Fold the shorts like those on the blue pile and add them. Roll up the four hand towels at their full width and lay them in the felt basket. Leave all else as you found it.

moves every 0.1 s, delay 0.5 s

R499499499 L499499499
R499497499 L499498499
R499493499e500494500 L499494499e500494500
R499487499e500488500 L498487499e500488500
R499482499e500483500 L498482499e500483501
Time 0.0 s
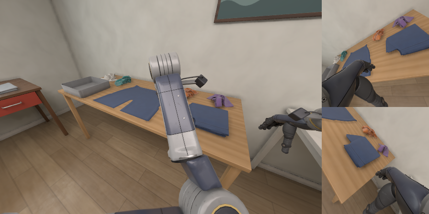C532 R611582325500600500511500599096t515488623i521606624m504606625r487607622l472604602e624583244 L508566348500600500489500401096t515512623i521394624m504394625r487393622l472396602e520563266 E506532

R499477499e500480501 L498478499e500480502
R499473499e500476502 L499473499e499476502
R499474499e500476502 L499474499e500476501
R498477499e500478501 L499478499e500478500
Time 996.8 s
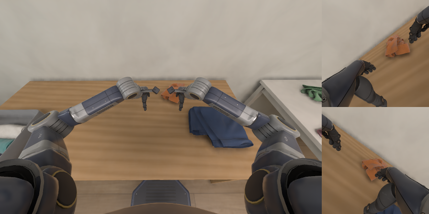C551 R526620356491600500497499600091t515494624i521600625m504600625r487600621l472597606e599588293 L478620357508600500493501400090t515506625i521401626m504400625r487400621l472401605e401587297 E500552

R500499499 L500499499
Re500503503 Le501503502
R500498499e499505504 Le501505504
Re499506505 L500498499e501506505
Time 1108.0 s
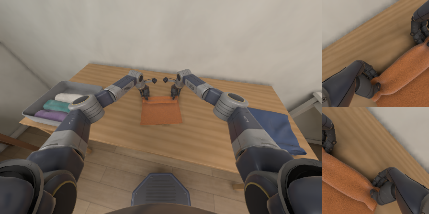C551 R523650393494595470492529595009t517537623i521560624m504562624r487559622l472561610e565580315 L474650392508595470492471405010t516463623i520439624m504437624r487440622l472439609e429582314 E500552

R501498497507500501500i500494498 L499499495506499501500
R501495495510501501500e527501493 L499497494510499500500i500507498e478502493
R501493494511501500500 L500495494511499499500
R501493495511501500500 L500493494511499499500l501501500
R501493495511501501500 L500493495511498500500t500490497r500501500
R501492494512501501500i500493498 L500492494512498500500
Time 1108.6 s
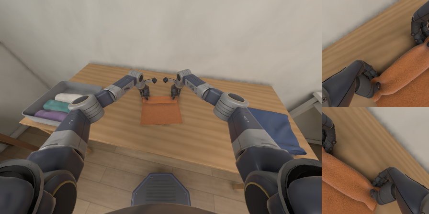C551 R523650393494595471492528596009t517537623i521560624m504561624r487558622l472559610e566580314 L474650392507596472493472404008t516463622i521440624m504439624r488442622l472441609e428582313 E500552

R501491492513501501500m500497499r500499500 L500491491513499499500r500501500
R500490490513501501500 L500491490513499499500t500490497i499508498m500504499l500501500
R500490489513501501500 L500490490513499499500r500501500
R501492489514501501500 L500491489514499500500r500501500e487508487
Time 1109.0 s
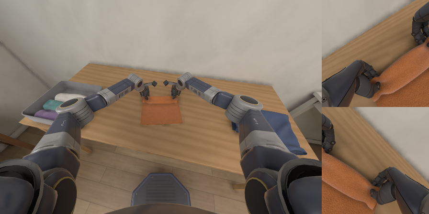C551 R524648392493599486493513599008t517538623i521560624m504561624r487558622l472559610e577581311 L474647390508599487494487401007t516462622i521440625m504439625r488442621l472441609e418583309 E500552

R500494489514501501500 L500493489514499500500t501490496i500509497r500502500l500501500
R500495489514501501500e510517484 L500495489514499499500i500510497m500505499
R501496488515502501500m500496499e508521482 L500496489514499499500
R500496488515502501500 L500497488514499500500
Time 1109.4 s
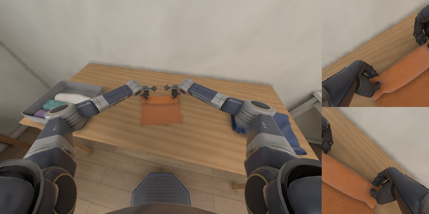C551 R524644390492600503494496600007t517539622i521560625m504561624r487558622l472559610e586583306 L474644388509600503496504400006t516461622i521440625m504439624r488443622l473442609e410585304 E500552

R500498489513501501500t499510497 L500499489514498500500t501489497r500501500l500501500
R501500490513501501500r500499499l500499500 L500500490513498499500
R501501490513501501500 L500500490513499499500
R500502488511501500500t499510496i499491497 L500501488511499500500t501489496i499511496m501506497r500502500l500501500e502519480
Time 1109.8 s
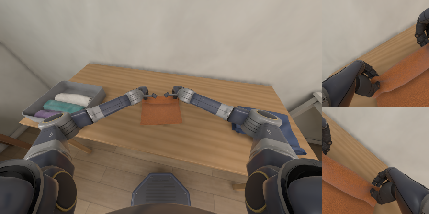C551 R524641386490596527496473596007t517539622i521561625m504561624r487557622l472559610e592589299 L474641384510596527498527404005t516460622i521440625m504440625r488445622l473443609e405591297 E500552

R500503486508500500500r500499500 L500503486508499500500l500501500e501514483
R500504484505500500500 L500504484505500500500
R500506483 L500506483i499512496
R500507484499500500500e503504491 L500507484499500500500
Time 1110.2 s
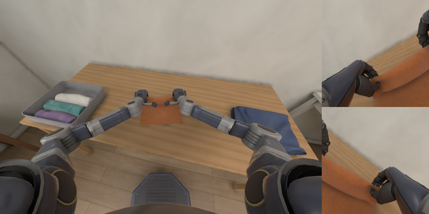C551 R524640382489588546499453588006t517540622i521561625m504561625r487557622l472559610e594600289 L474640381510588546501546411005t516459622i521440626m504440626r488445622l473444609e404602288 E500552

R501509485497500500500e504500495 L500509485497500500500
R501508487496500500500 L500508487496500500500
R500506489496500500500 L500506489497500500500
R500504492 L500503492498500501500
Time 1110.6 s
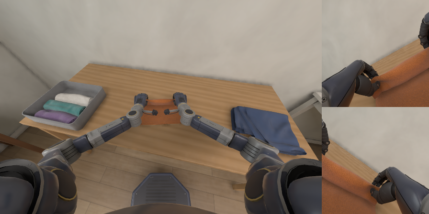C551 R524641377489582557500443582006t517540622i520561625m504561625r487557622l472558609e593609280 L474641375510582557502557418004t516459622i521439626m504441625r488447622l472445609e404610279 E500552

hold
L500500499
hold
hold
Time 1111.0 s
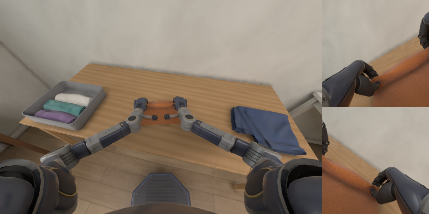C551 R524644371489583554500445584006t517540622i520561625m504561625r487556622l472558609e595610276 L474645369510583554501554416004t516459623i521440626m504441625r488447622l473445609e403612275 E500552

R501499499504500500500 L499499499505500499500m500505498
R502499499509501500500 L498499498509499499500
R502500498511501500500 L498499498511499500500
R501499498509501501500 L499499499509499500500t500490496i500511496
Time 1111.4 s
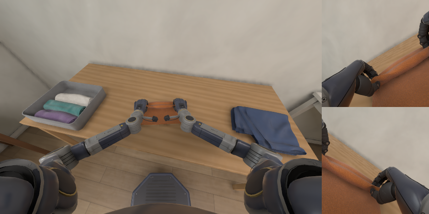C551 R524646369489584553500447585006t517540622i520561625m504561625r487556622l472558609e595611275 L474645367509584553501553415004t516459623i521440626m504441625r488447622l473445609e403612274 E500552

R501499499501500500500 L498500499501500500500t500493498i500509497m500504498
R502499500492499499500 L499499500492501500500t500495499i500508498m500504499
R501498501487499499500 L499498501487501500500t499497499i499507498m500503499e491485520
R500498500486499499500i500492498 L499499500486501501500
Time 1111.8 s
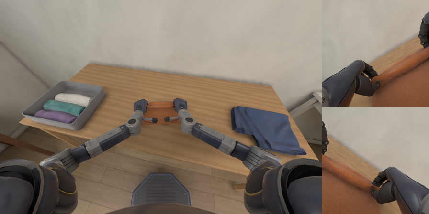C551 R524645369489581558500442581006t517540622i520561625m504561625r487556622l472558609e594613272 L474645367510581558502558419004t516459623i521440626m504441625r488447622l473445609e404614271 E500552

R500498499488499499500t499508497 L500498499488501501500t499498499i499505498m500502499r500498500l500499500
R501498499489499499500i500493498 L500498499489501501500t499501500i500502499m500500499r500495500l500495500
R500499499489499499500t499507498i500494498m500497499e505481519 L499499499490501501500t499504501i500499500m500499500r500493500l500494500
R500499499490500500500t499507498 L500499499490501500500t499506501i500497500m500496500r500493500l500494500
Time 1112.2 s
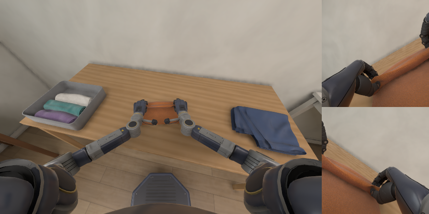C551 R524645369489580559500440580006t517540622i520561625m504561625r487556622l472558609e594614271 L474645368510580560502560420005t516460623i522440626m504441625r488447622l473445609e404615270 E500552

R501499499491500500500t499504499i500497499m500498500r500501500l500501500 L500499499491501500500i500497500l500495500
R500499499491499499500t498499500i501500500m500500501r500504500l500504500 L500499499491501501500t499504500i500497500
R500499499492499499500t498495501i500502501m500502501r500506500l500506500 L500499499492500501500t500501500i500499500e499485515
R500499499492499499500t498493501i500505501m500504500r501507500l500507500 L500499499492500500500t500502500i500498500m500498500r500497500l500497500
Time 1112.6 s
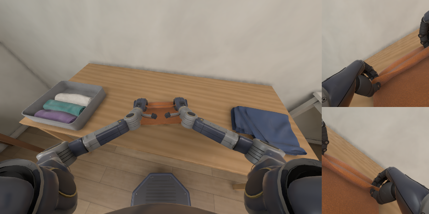C551 R524645369490590543498456590006t517538623i521559625m504560625r487556622l472558609e597607279 L474645367510590543500544410007t516463624i521441625m504442625r488445622l473444609e401608278 E500552

R500500499490499500500t498494501e500482515 L500500499490501500500t500501500
R500499499489499500500t499494500i500505500m500504500r500503500l500504500 L501499499489502500500t500503500i500497500m500496500r500496500l500496500
R499499499489499499500i500505500m501504500r500503500l500503500 L500499498489501500500i500497500r500497500
R499499498491499499500t500498500i500505500m501504500l500503500 L500499498491501501500l500498500
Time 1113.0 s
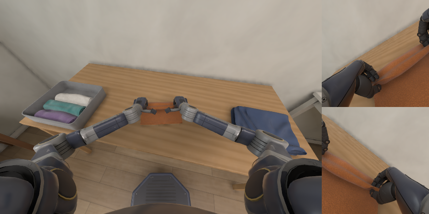C551 R525645368490595530497470595008t517537624i521560625m504560625r487557622l472559609e598600285 L473645367510595530498530405016t515469625i521438625m504438625r488438622l472437609e400602284 E500552

R499498498494499500500i500504500 L501498499494501500500t500501500
R500497499497500500500m500502500 L500497499497500500500l500499500
R500496500498500500500 L500496499498500500500
R500496499m499500500 L500495499
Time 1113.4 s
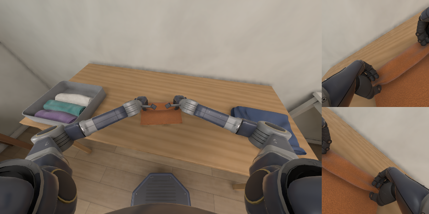C551 R524646368490598516495484599020t515529625i521564626m504564625r488564622l472566610e598593291 L473646366510598516497516401020t515470625i521436625m504436625r488436622l472434609e400596290 E500552

R500495499i500499500m500499500 L500495499
R500495500501500500500i500498500m500498500 L500495499501500500500
R500494500 L500494500
R500494500502500500500r500501500l500501500 L499494501501499500500t500501500i500499500m500499500r500499500l500499500
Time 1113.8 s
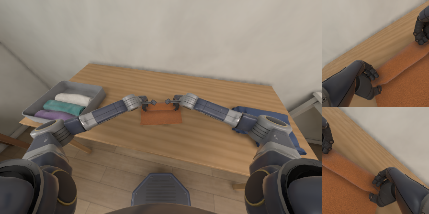C551 R524645367491599506494494600027t515527625i521568625m505568625r488567622l472569610e597590294 L473645365509599506496506400024t515472625i521434625m504434625r488434622l472432609e401593293 E500552

R501493504500500500500 L499494504500500500500
R500492507498500500500t500499500i500501500m500501500r500502500l500502500 L500493507499500500500t500502500i500498500m500498500r500498500l500498500
R500491509498500499500 L500491509498500500500i500499500m500499500
R500492508498500499500e496489510 L500491508498501500500e504488511
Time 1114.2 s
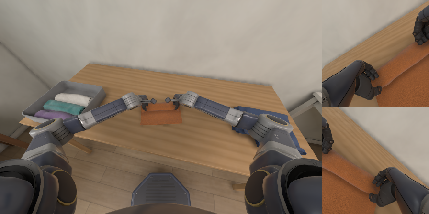C551 R524643367491599505494494600026t515527625i521568625m504568625r488567622l472569610e597589295 L474643365509599505496506400024t515472625i521434625m504434625r488434622l472431609e400592293 E500552

R500495505 L500495505e502490508
L500497501499500500500e502497503
R500499499
hold
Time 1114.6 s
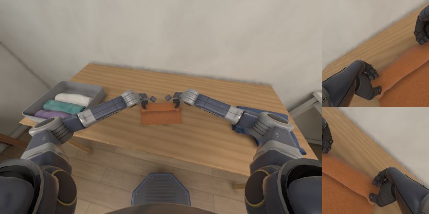C551 R524640369491599505494495600025t515527625i521567625m504567625r488568622l472570610e597587296 L473641367509599505496505400026t515473625i521433625m504433625r488432622l472430609e401591295 E500552

R500500500499500500500t500497500i500503500m500503500r500503500l500503500 L501501500t500504500i500496500m500496500r500496500l500497500
R500505506495499500500t500492500i500508500m500508500r500507500l500507500 L501506506495500501500t500508500i500492500m500493500r500493500l500493500
R499511512490499500500i500507500r500507500 L500512512490501501500i500493500m500493500r500493500
R499514515488499499500 L500514516488501500500
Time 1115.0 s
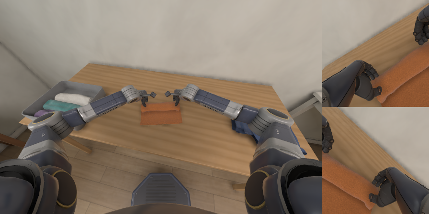C551 R524638371492600503494497600027t515526625i521568625m504568625r488569622l472571610e596584298 L473638370509600502496503400028t515474625i521432625m504432625r488431622l472429609e402587297 E500552

R498513514489499499500t501499500i500500499m499500500r500501500l501500500 L501513515489501500500t501500500i500501500m500499500r500500499l500500499
R499511508492499500500i500499500m500499500r500499500 L501511509492501500500i500501500m500501500r500501500l500501500
R500511502495500500500t500502500i500498500m500498500r500498500 L500511502495501500500t500498500m500499500r500503500l500502500
R500512499496500500500l500499500 L500512499496500500500i500501500m500502500r500501500l500501500
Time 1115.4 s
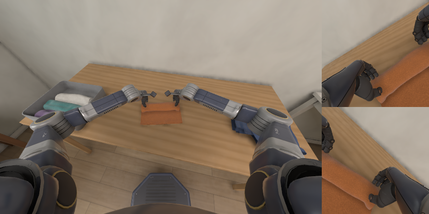C551 R524640373492600499494500600032t514523625i521571625m504571625r488571622l472574610e595584300 L474640371509600499496499400034t515477625i521429626m504429625r488428622l472426609e403587299 E500552

R500513498496499499500i500499500 L500512498496500500500
R500509499497500499500t500502499 L500508499
hold
L499502499500500501500
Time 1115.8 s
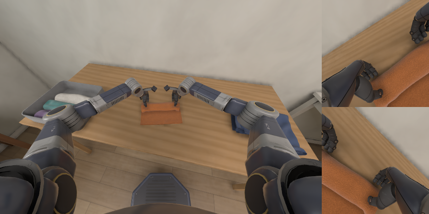C551 R524646377492598483492517598041t515519625i521574625m504575625r488575622l473577610e587583305 L474646376508598483494483402041t515481625i521426626m504425625r488425621l472423609e410585304 E500552

Rt501503500 Lt500498500
Rt501504500i500499500m500499500r500494500l500494500
Rt501508499i500496499m500498499 Lt500496500i500502500m500502500r500502500l500502500
R501501500500500500500t501514498i500493499m500496499 L500502499500500500500t500493499i500504500r500506500l500506500
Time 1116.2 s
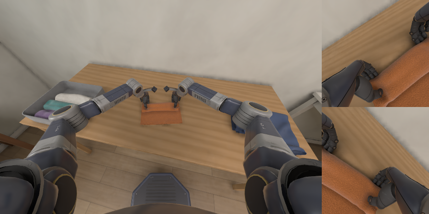C551 R524650378493597477492523597039t515519625i521573625m504573625r488574622l473576610e584584307 L474650376508597477493478403039t515481625i521427625m504427625r488426621l472425609e413587305 E500552

Rt502518497i500492499m500496499 Lt501487497i500507498m500503499r500506500
R500502500500500500500t501516497i500494499m500496500r500499500l500498500 L499502500499500500500t501481496i500509498m500505499r500505500l500505500
R500502500499500500500t501513497i500494499m500496500r500497500l500497500 Li500508498r500503500
Rt501511497i500494499m500496500r500496500l500496500 L499503500499500500500
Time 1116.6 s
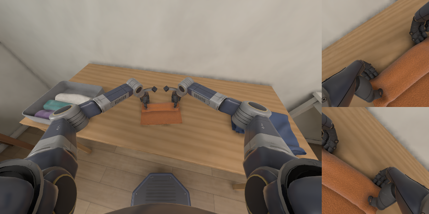C551 R524650378493597476492523597039t515519624i521573625m504573625r488573622l473575610e583584307 L474650376508597477494477403039t515481625i521427625m504427625r488426621l472425609e413587306 E500552

R500502500499500500500m500496499 L500503500t501487497i500504500m500503500r500503500l500503500
R500502500498500500500t501511497i500494499m500496499r500497500l500497500 L500503500498500501500i500504500m500503500r500503500e503497503
Rm500496499r500497500 L499503500498500501500t501487497i500504500m500503500r500504500l500503500e503496504
R500503500498500499500 L499503500498500500500t501487497i499505499m500503500r500503500l501503500
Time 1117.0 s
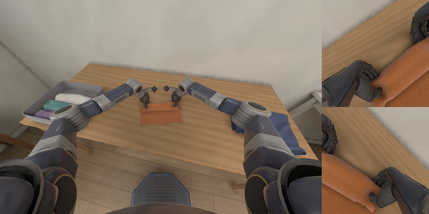C551 R524650378493597476492524597024t516529623i521566624m504569624r488568622l473570610e583584307 L474650377508597475493476403030t516475624i521433624m504430624r488432621l472430609e414587306 E500552

R500502500498500499500t500511498i499494499l500498500 L499503500498500500500m500503500r500503500
R500502500499500500500m500497500e498497502 Lt501487496i500505499m500503499r500503500l500503500
Rt501511497r500498500 Lt501486496i500505499m500504499r500503500
Rt501513496i500493498m500496499r500497500l500498500 Ll500502500
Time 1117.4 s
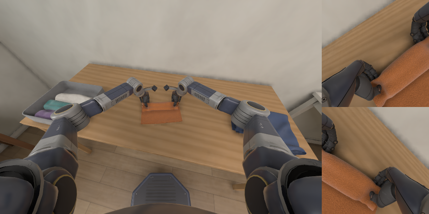C551 R524650378493596474492526596019t516531622i521564624m504567624r488565622l472566610e582584308 L474650377508596474493475404021t516470623i521437624m504433624r488434621l472433609e415586307 E500552

Ri500492498m500495499
Lt500485496i500505499m500503500r500502500l500502500
Rr500498499l500499500
hold
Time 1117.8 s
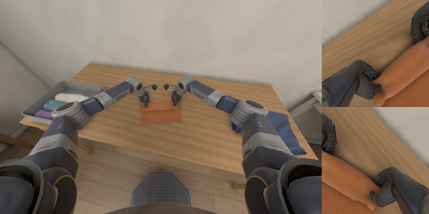C551 R524650378493595471492529595017t515532623i521563625m504565624r488563622l472564610e581583309 L474650377508595471493471405016t516469623i521440624m504436624r488438622l473436609e416585308 E500552

Rt501513497l500499500 L499503499t501484495i500505499m500503499r500502500l500501500
Li499506499
Rt501514496i500492498m500496499r500498500l500499500 Lm500504499l500501500
Lt500483495r500502499
R501503499m500495499l500499500 Ll500501500
R501502499t501514496 L499503499i500506498r500502500
R501500497505500500500i499492497r500498500l500499500 L499500498505499501500m500504499r500502500l500501500
R501497496509501500500 L499497496509499500500t500482494
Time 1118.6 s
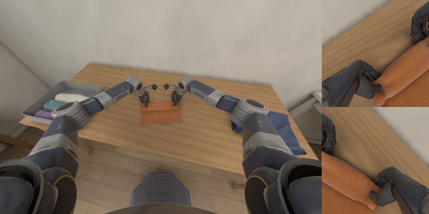C551 R524650378493595471491529595015t515533623i521562625m504563625r488560622l472561610e581583309 L474650377508595471493471405013t516468624i521442624m504439624r488441622l472440609e416585308 E500552

R501495495510501500500t501515495i499491497m501495498 L499495495511499500500l500501500
R500494495511501501500 L500494495511499500500r500502500
R500493495511501501500t501514496l500499500 L500494495511499500500t500484495i500507498
R500492495511501501500 L500493495511499500500l501501500
R500491493512501501500r500498499 L500491493512499499500m501504499
R500490491514501501500m500495498e513505488 L500490490513499499500t500485495i500509497r500502499e487506487
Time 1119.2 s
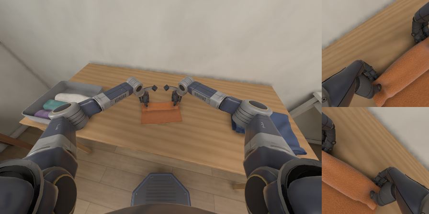C551 R524649377493597477492523597013t516533623i521561625m503562625r487558622l472559610e584583307 L474649376508597477494477403011t516467624i521442625m504440624r487443622l472442609e413585306 E500552

R501490489514502501500e513506487 L500489489514499499500l500501500e489507486
R501490489514502501500t501513496 L500490490514499500500e490510485
R500492489514501501500i500491498 L500493489514499500500m500505498
R500494489514501501500m500494498 L500494488514499499500
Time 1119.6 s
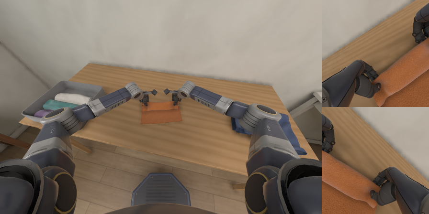C551 R524646376492599493493507600011t515535623i521561625m504562625r487558622l472559610e590585302 L474646375508599493495494400009t517464624i521441625m504440625r487444622l472442609e407587301 E500552

R500495488514501501500r500498500l500499500 L500495488514498499500
R500496488514501500500t501513496i499490497r500497500 L500495488514498499500
R501497489514501500500m500493498 L500497488514499500500e499519479
R501499489514501501500l501499500 L500499489514499500500e500518479
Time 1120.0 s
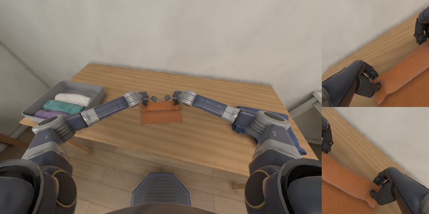C551 R524642373490599514495486599011t515536623i521561625m504562625r487558622l472558610e596588296 L474642372509599514497514401009t517464624i521440625m504440625r487445622l473443609e402591295 E500552

R500501489513501501500t501514495r501497499 L500501490513499500500
R500501489512502501500i500489496m501493497l500499500e497519478 L500501489512499499500
R500502487510501501500 L500502487509499500500
R500503484506500500500r500497499 L500503485506500500500
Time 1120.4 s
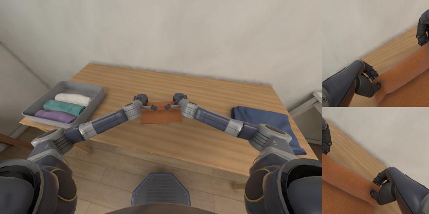C551 R524639369490593534497465594010t515536623i521561626m504562626r487558623l472558610e599597287 L474639368510593535499535406008t517463623i521440625m504440625r487445622l473444609e400600285 E500552

R501505483503500500500 L501505483503500500500
R501507483 L501507483
R500508484498500500500 L500509484498500500500
R500509486496500499500 L499509485496500500500
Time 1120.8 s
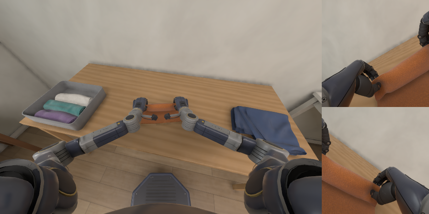C551 R524639365489585552499448585010t515537623i521561626m504562626r487557623l473557610e598607277 L474639364510585552501553415008t517463623i522440625m504440625r487445622l473444609e400608276 E500552

R500507488497500500500 L500507487
R501505490498500500500i499490497e503498499 L500505490498500500500t500486495
R501502494 L500502494498500500500
R500501498499500500500 Li499510497
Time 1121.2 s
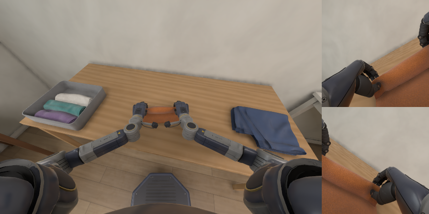C551 R524641360489581557500443582009t516537623i522560626m504562626r487556623l472556610e599611269 L474641358510582557501557418008t517463623i522440625m504440625r487445622l473444609e400612268 E500552

Rt501514495m500493497
hold
R500499499501500500500 L500500499501500500500r500502500l500501500
R501499498505501500500l500499500 L499500499505500500500
